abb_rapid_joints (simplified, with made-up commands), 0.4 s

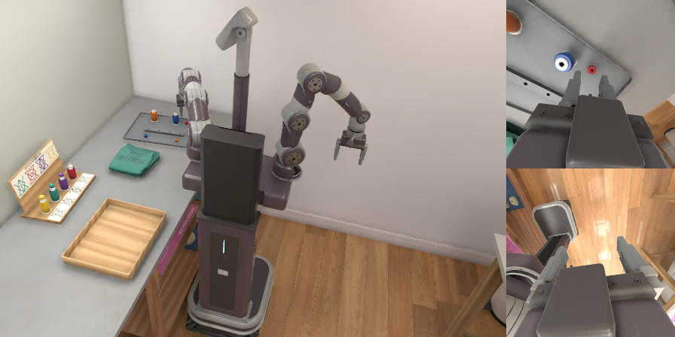R joints 65 0 1 131 0 48 -66, 170 -427 279, 0 0 -100, 0 -100 0, 94. L joints 28 60 15 51 0 43 0, 576 464 79, 17 9 -98, 48 -88 0, 36. Torso joints 697. Base. Camera -1285 -294 1316, 76 14 -63, 24 -97 7
T_ROB_R: MoveAbsJ [65.5,0.1,0.7,131.0,0.0,48.3,-65.5], v10, fine, tool0;
T_ROB_R: g_MoveTo 94.0;
T_ROB_L: MoveAbsJ [28.1,59.7,15.1,50.9,-0.1,42.9,0.5], v10, fine, tool0;
T_ROB_L: g_MoveTo 36.1;
Set_torso [697.3];
Set_base [0.0,0.0,0.0];

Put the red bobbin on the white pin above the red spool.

T_ROB_L: MoveAbsJ [27.4,64.6,14.9,47.7,-0.3,40.6,0.2], v100, fine, tool0;
Set_base [0.0,0.1,0.0];
